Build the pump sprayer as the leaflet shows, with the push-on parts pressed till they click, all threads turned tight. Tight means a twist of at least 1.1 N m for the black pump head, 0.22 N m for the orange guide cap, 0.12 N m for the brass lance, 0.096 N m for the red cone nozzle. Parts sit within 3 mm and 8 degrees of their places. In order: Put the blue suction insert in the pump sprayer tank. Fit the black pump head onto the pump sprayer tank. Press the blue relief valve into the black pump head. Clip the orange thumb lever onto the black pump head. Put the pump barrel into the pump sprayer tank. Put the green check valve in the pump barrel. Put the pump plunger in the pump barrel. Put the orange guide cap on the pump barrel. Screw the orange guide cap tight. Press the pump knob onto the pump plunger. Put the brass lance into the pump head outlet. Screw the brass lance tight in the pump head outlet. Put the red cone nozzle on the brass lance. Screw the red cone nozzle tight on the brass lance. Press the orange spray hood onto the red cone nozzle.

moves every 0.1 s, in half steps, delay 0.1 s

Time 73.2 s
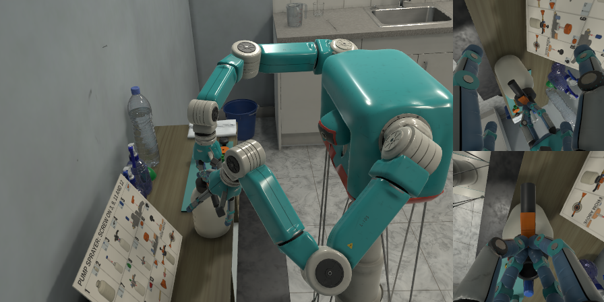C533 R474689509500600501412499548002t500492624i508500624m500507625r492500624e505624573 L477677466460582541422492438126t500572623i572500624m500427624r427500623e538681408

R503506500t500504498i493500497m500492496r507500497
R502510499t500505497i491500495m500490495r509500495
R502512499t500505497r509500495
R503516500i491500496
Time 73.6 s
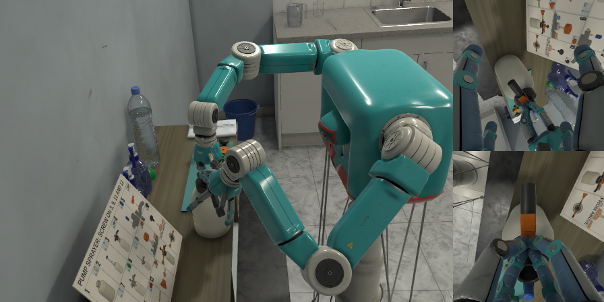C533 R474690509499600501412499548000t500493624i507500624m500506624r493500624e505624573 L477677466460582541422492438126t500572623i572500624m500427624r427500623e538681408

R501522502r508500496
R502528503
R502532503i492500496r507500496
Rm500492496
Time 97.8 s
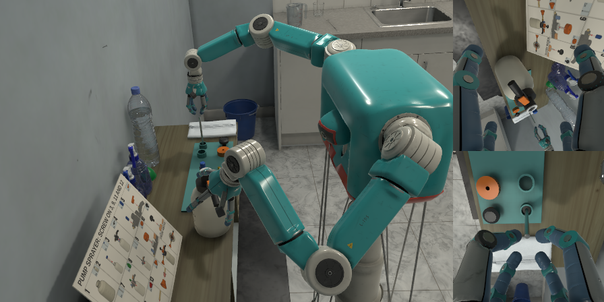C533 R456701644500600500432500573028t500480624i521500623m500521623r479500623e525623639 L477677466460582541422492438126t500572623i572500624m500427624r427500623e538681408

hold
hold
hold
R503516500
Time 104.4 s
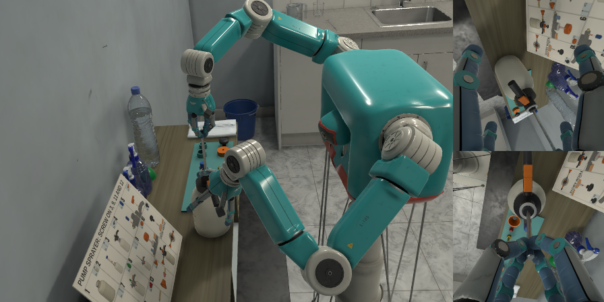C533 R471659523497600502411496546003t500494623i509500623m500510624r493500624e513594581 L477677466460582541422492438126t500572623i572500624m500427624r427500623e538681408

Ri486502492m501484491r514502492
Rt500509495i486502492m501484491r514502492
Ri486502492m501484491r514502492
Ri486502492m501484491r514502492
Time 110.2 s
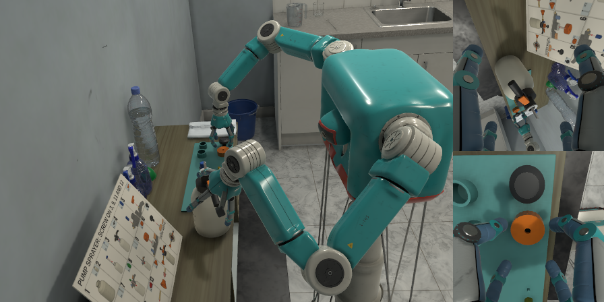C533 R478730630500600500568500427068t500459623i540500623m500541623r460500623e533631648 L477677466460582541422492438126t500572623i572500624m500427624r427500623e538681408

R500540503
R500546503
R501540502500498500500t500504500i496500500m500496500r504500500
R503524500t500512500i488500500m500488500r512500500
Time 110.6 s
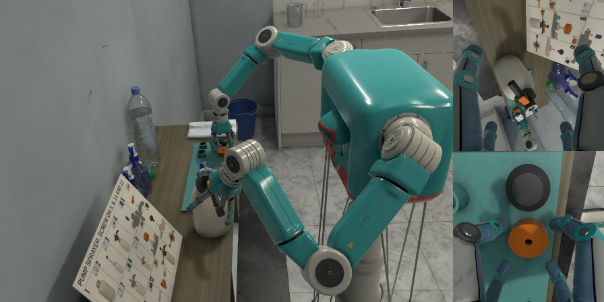C533 R478738630500600500568500427068t500459623i540500623m500541623r460500623e531636646 L477677466460582541422492438126t500572623i572500624m500427624r427500623e538681408

Rt500512500i488500500m500488500r512500500
R500496500500502500500t500511500i489500500m500488500r512500500
Rt500504499i493500498m500494498r507500498
Rt500508496i487500495m500486495r513500495
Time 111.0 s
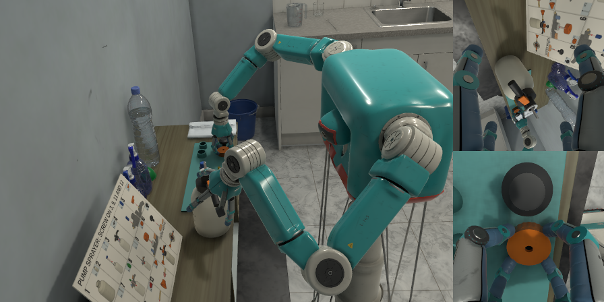C533 R478740630501600500568500427049t500470624i531500624m500532624r469500624e531638646 L477677466460582541422492438126t500572623i572500624m500427624r427500623e538681408

Rt500513494i480500491m500479491r520500491
Rt500514495i480500492r520500492
hold
Rt500512496
hold
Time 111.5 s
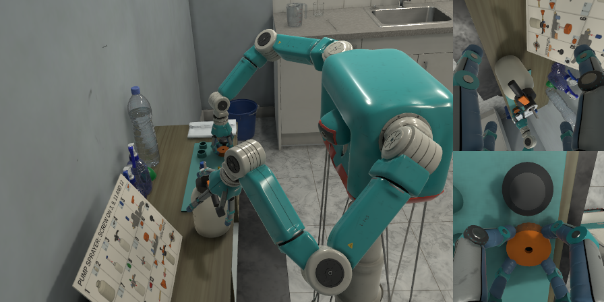C533 R478740630501600500568500427046t500471622i529500623m500531623r470500623e531638646 L477677466460582541422492438126t500572623i572500624m500427624r427500623e538681408

R503498500
Re495494496
hold
hold
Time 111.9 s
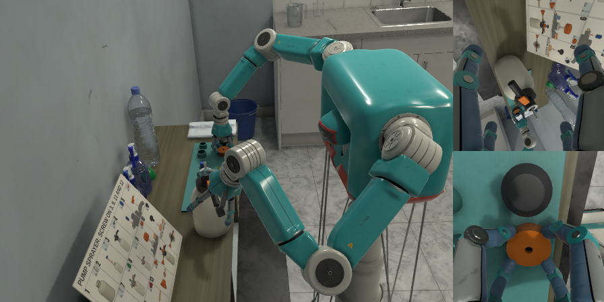C533 R478740630501600500568500427046t500471623i529500623m500531623r470500623e530638645 L477677466460582541422492438126t500572623i572500624m500427624r427500623e538681408

R501476494
R501456487
R501442463498496501500
R500436437498494501500
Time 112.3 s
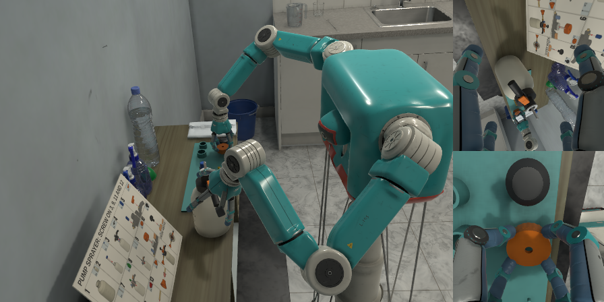C533 R478735628500600500568500427046t500471623i529500623m500531623r470500623e531635646 L477677466460582541422492438126t500572623i572500624m500427624r427500623e538681408

R498432423500494500500
R497430419500492500500
R496430417500492500500e483462480
R497430416499492498500e480462475
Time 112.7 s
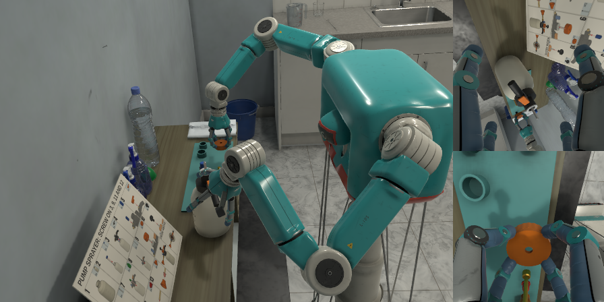C533 R477722614500600500572500430046t500471623i529500623m500531623r470500623e530627645 L477677466460582541422492438126t500572623i572500624m500427624r427500623e538681408

R497430416499492498500
R497432416500492500500
R497432416500494500500
R497430416500494500500
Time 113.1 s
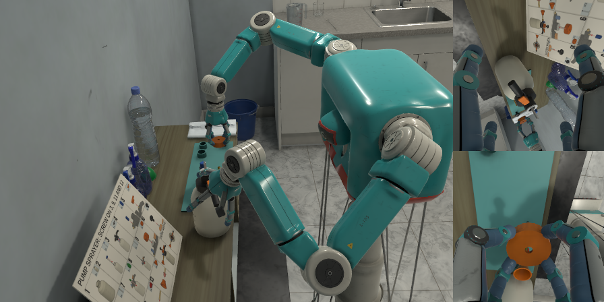C533 R476706594500600500576500435046t500471623i529500623m500531623r470500623e525620639 L477677466460582541422492438126t500572623i572500624m500427624r427500623e538681408

R497432416499494498500e475466457
R497434416499494498500
R496432415500494500500
R496432415500494500500
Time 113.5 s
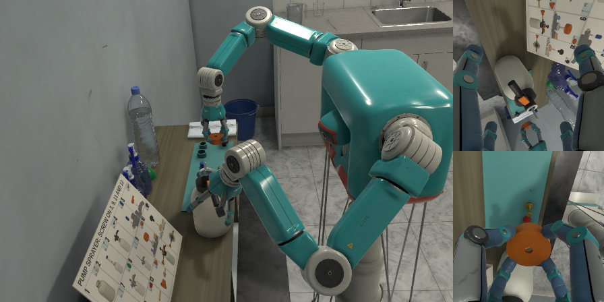C533 R475692576500600500579500438046t500471623i529500623m500531623r470500623e520613630 L477677466460582541422492438126t500572623i572500624m500427624r427500623e538681408

R496436415500494500500
R495438413500494500500i482501493m499480492r520501492
R496446407500494500500e475476430
R497456405500492500500e475478420
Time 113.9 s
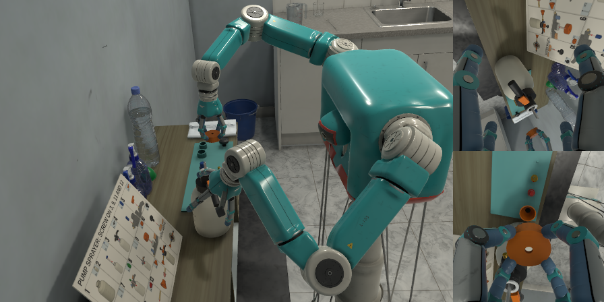C533 R474678557500600500581500442046t500471623i529500623m500531623r470500623e514608618 L477677466460582541422492438126t500572623i572500624m500427624r427500623e538681408

R495468399500490500500
R495482396500490500500
R497492395498490501500
R497496397500490503500i482501494m499480493r520501493e487510409
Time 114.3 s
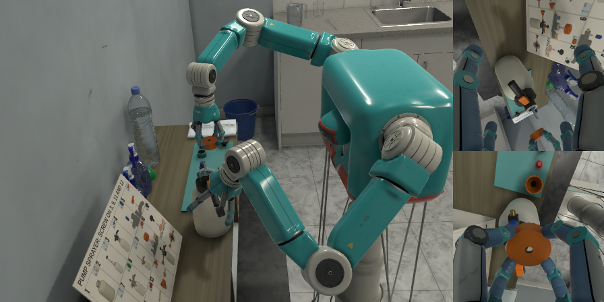C533 R473673535501600500585499448046t500471623i529500623m500531623r470500623e509606599 L477677466460582541422492438126t500572623i572500624m500427624r427500623e538681408

R496500410500492503500i482501494m499480493r520501493e492510413
R497500426498494501500i482501494m499480493r520501493e497512429
R500498458i481501493m499480492r520501492
Ri481501493m499480493r520501493
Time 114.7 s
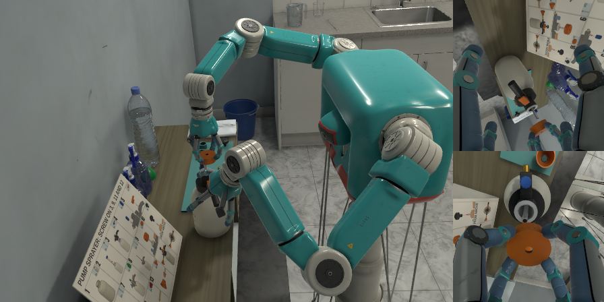C533 R472674517500600500588500453046t500471623i530500623m500531623r470500623e507609581 L477677466460582541422492438126t500572623i572500624m500427624r427500623e538681408

Ri481501493m499480493r520501493
Ri481501493m499480493r520501493
Ri481501493m499480493r520501493
Ri481501493m499480493r520501493
R501498502500494500500i481501493m499480493r520501493 L502506510504496495500t500492500i492500500m500508500r509500500
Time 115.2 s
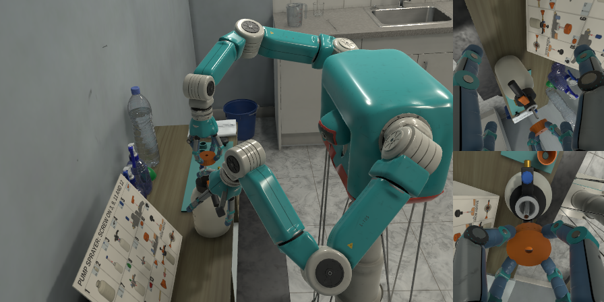C533 R472674516500600499588500453046t500471623i530500623m500531623r470500623e507609580 L477677466460582541422492438126t500572623i572500624m500427624r427500623e538681408

R499500506501484502500i481501493m499480493r520501493 L502520530513490484500t500488500i488500500m500512500r512500500
R499502508501476502500i481502493m499480493r520501493 L501536550518484473500r511500499
R498502511500470500500i481502493m499480493r520502493 L500548566520478466500t500492499i491500499m500509499r511500499
R498502511500468500500i481502493m499480493r520502493 L500554573522476462500t500494499i490500499m500510499r511500499
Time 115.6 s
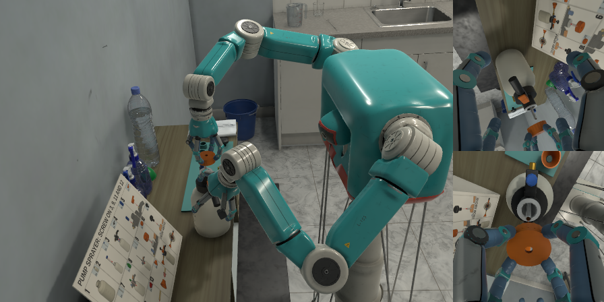C533 R472674517500600500592500462046t500471623i530500623m500531623r470500623e507610580 L477682472466583545427506432110t500562624i562500624m500438624r438500623e537684413

R498502511501466502500i481502493m499480493r520502493 L501554575523474460500t500495499i490500499m500510499r513500500
R499502508501464502500i481502493m499480493r520502493 L500550566518478466500t500494500i489500500m500511500r513500501
R499502508500464500500i481502493m499480493r520502493e499502506 L498544550511486478500t500493500i488500500m500512500r513500500
R498504511500466500500i481502493m499480493r520502493 L498540538506492488500t500492500i488500500m500512500r512500500
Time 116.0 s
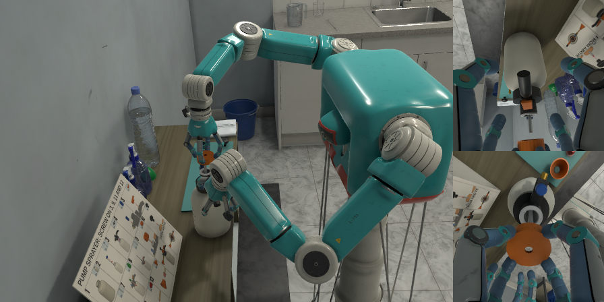C533 R471675519500600500599500487046t500471623i530500623m500531623r470500623e506612583 L477694488480583553446535424092t500555623i551500623m500449623r452500623e537690426

R498502511501466502500i481502493m498480493r520502493 L495538531t500492500i488500500m500512500r505500500
R500502510501468502500i481502493m498480493r520502493 L496528522t500492500i495500500m500505500r505500500
R499500508500474500500i481502493m498480493r520502493 L500510510500500500500t500492500i495500500m500505500
R499506506500482500500i481502493m498480493r520502493 L501500502t500499500i498500500m500502500r502500500
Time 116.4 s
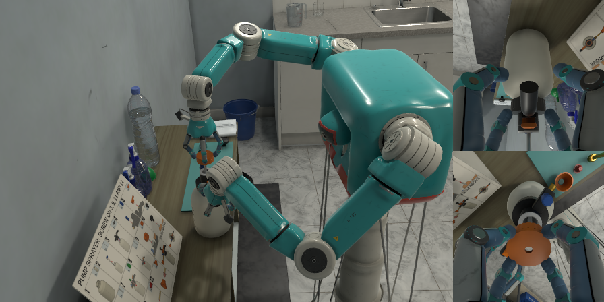C533 R470676521500600500600500509046t500471623i530500623m500531623r470500623e506613584 L476702494483582554450540423072t500546623i539500623m500461623r461500623e538693431

R501516502i481502493m498480493r520502493 Lt500491498i483500496m500517496r516500496
R503522500i481502493m498480493r520502493 Lt500497500i499500500m500501500r501500500
R503524500i481502493m498480493r520502493 Lt500495500
R503520500i481502493m498480493r520502493 Lt500498501
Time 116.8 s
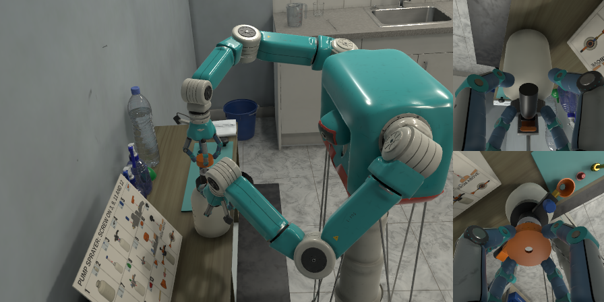C533 R470679522500600500598500520046t500471623i530500623m500531623r470500623e505615585 L476703495483582554451540423056t500539622i531500622m500469622r469500622e538693431

R503516500i481502493m498480493r520502493
R502508499i481502493m498480493r520502493 Lm500499500
R502502499i481502493m498480493r520502493
Ri481502493m498480493r520502493
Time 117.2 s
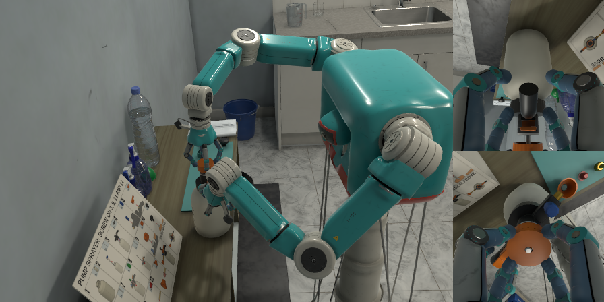C533 R470684522500600500598500520046t500471623i530500623m500531623r470500623e505617585 L476703495483582554450540423058t500536623i536500623m500464623r465500623e538693431

Ri481502493m498480493r520502493
Ri481502493m498480493r520502493
R503500500i481502493m498480493r520502493 Lt500492500i492500500m500505500r508500500
R504506502i481502493m498480493r520502493 Lt500490500i490500500r510500500
R504512502i481502493m498480493r520502493 Lt500495500i495500500r505500500
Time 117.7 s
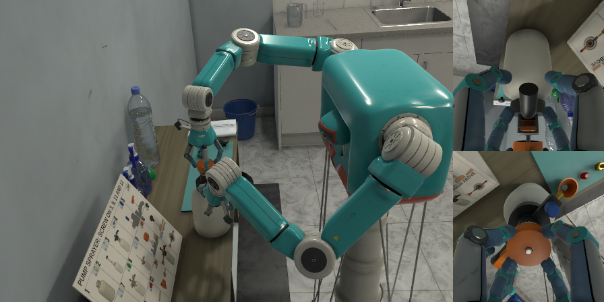C533 R470685522500600500598500520046t500471623i530500623m500531623r470500623e505618585 L476703495483582554450540423052t500532623i533500623m500466623r467500623e538693431

R503514500i481502493m498480493r520502493e500504500 Lt500496500i495500500m500505500r505500500
R503514500i481502493m498480493r520502493e499502496 Lm500505500
R503510500i481502493m498480493r520502493 Lm500505500
R503512500i481502493m498480493r520502493 Lt500494498i490500497m500509497r510500497
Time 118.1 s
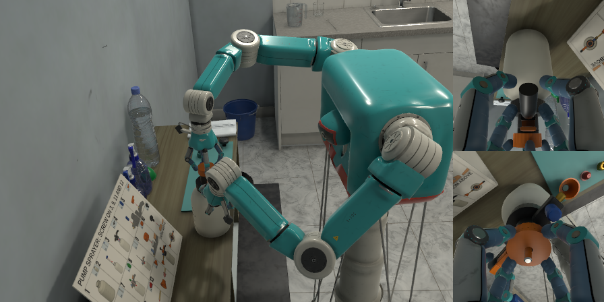C533 R470688522500600500598500520046t500471623i530500623m500531623r470500623e505619585 L476703495483582554450540423041t500526623i527500623m500472623r473500623e538693431

R503510500i481502493m498480493r520502493 Lt500499500i499500500m500502500r501500500
R503506500i481502493m498480492r520502492 Lt500501500
R503506500i481502493m498480492r520502492 Li503500501m500498501r496500501
Ri481502493m498480493r520502493
Ri481502493m498481493r520502493
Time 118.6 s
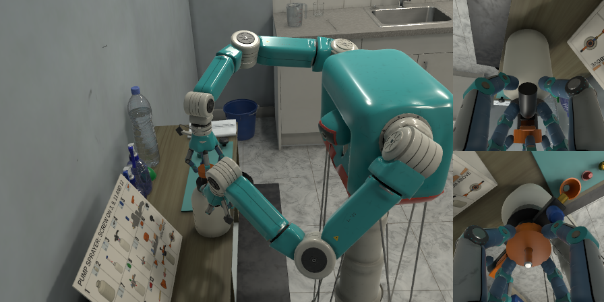C533 R470689522500600500598501520046t500471623i530500623m500531622r470500623e505619585 L476703495483582554450540423037t500525623i524500623m500475623r476500623e538693431

R503506500i481502493m498481493r520502493
R503504500500522500500t500514495i479502492m498478492r522502492
R503502500499566498500i478502491m498477491r522502491
R501502502499598498500t500515494i478502491m498478491r522502491e501490494
R501502502499610498500i478502491m498478492r523502491
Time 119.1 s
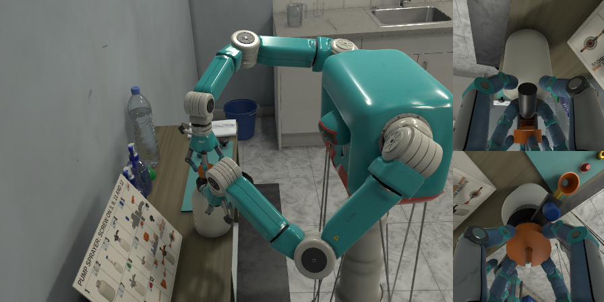C533 R470689522500600500600500498046t500471623i530500623m500530622r470500623e505619585 L476703495483582554450540423038t500526623i526500623m500474623r474500623e538693431

R502502499499610498500i478502492m498478492r523502491
R502502499499610498500i478502492m498478492r523502491e503488490
R500502500499612498500i478502492m498478492r523502491
R500502500499610498500i478502491m498478491r523502491
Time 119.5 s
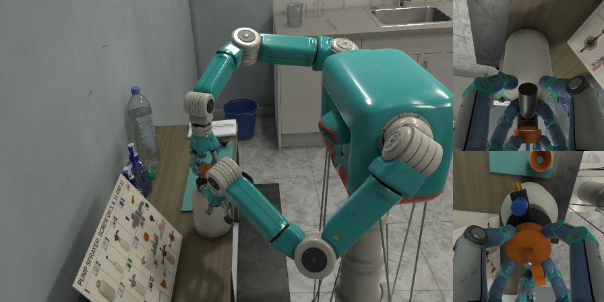C533 R470689522500600500568500427046t500471622i529500623m500531622r470500623e505616583 L476703495483582554450540423038t500526623i526500623m500474623r474500623e538693431

R501502502499610498500i478502491m498477491r522502491e504484492
R501502502499610498500i478502491m498477491r522502491
R500502500499610498500i478503491m498477491r522502491
R500502500497610500500i478503491m498477491r522503491e504486492
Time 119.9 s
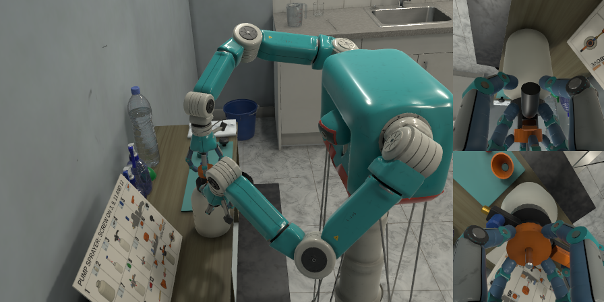C533 R470689522500600500494500400046t500471622i530500623m500531622r470500622e506613582 L476703495483582554450540423038t500526623i526500623m500474623r474500623e538693431

R501502502497610500500i478503491m498478491r522503491
R501502502499610498500i478503491m498478491r522503491 Lr501500500
R500502500499610498500i478503491m498477491r522503491e505486487
R501502502497612500500i478503491m498477491r522503491
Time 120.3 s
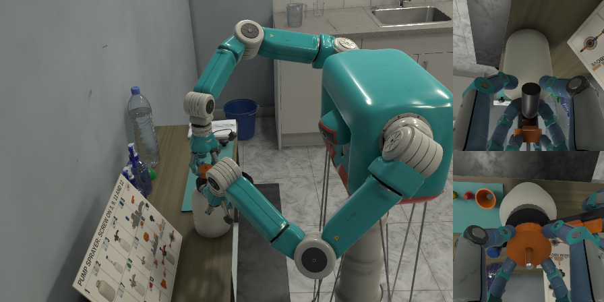C533 R470689522500600500424500435046t500471622i530500623m500531622r470500622e507610580 L476703495483582554450540423038t500526623i526500623m500474623r474500623e538693431

R501502502497610500500i478503491m498478491r522503491e507480485
R500502503499610498500i478503491m498478491r522503491
R500502503499610498500i478503491m498478492r522503492 Lr502500500
R500500503497610500500i478503491m498478492r522503492e509482481
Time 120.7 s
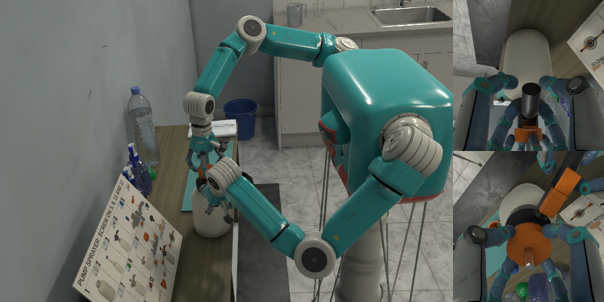C533 R470690522500600500401500511046t500471622i530500623m500530622r471500622e509606577 L476703495483582554450540423038t500526623i526500623m500474623r473500623e538692431

R500500503500586500500t500508498i488501497m499488497r512501497
Rt500501500i499500500m500500501r501500500
R501498502500500500500t500499500i501500500m500501500r499500500
R501492502498478501500t500497500i503500500m500502500r498500500
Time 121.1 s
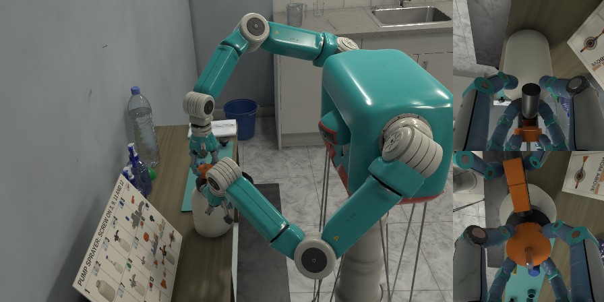C533 R470690522500600500422500563047t500470623i530500623m500531623r470500623e510603574 L476703495483582554450540423038t500526623i526500623m500474623r474500624e538693431

R501488502501450502500t500497500i503500500m500503500r497500500 Lr502500499
R502490499501418502500t500495500i506500500m500505500r495500500e495510513 Lr500500499
R502494499501400502500t500495500m500505500r495500500e493514515 Lr499500500
R503498500501394502500m500503500
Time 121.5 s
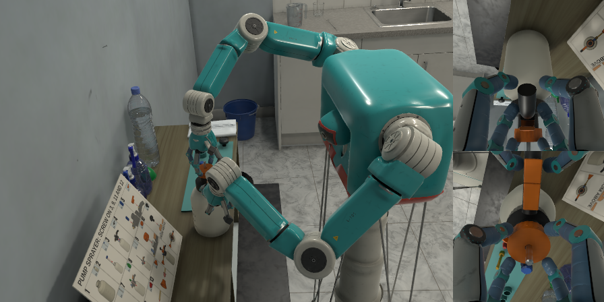C533 R470688522500600500405500531054t500466623i534500623m500534623r466500623e509604576 L476703495483582554450540423039t500526623i526500623m500474623r476500623e538693431

R503496500501394502500e491518516
R503498500501394502500
R502496499501392502500e495516513
R503498500501392502500
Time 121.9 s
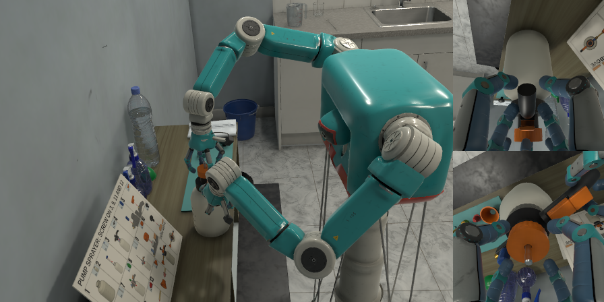C533 R470688522500600500407500463061t500463623i538500623m500537623r463500623e508608580 L476703495483582554450540423039t500526623i526500623m500474623r474500623e538693431

R501496502501392502500e494516509
R503496500501394502500
R502496499501394502500
R502498499501394502500e496514505
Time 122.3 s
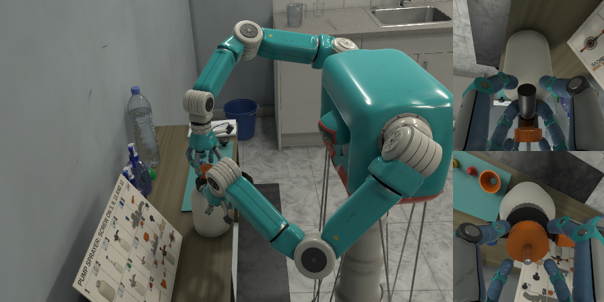C533 R470688523500600500462499408061t500463623i538500623m500537623r463500623e506612582 L476703495483582554450540423039t500526623i526500623m500474623r474500623e538693431

R502498499501392502500
R503496498502392503500
R503496500502392503500e496514505
R501498502501392502500
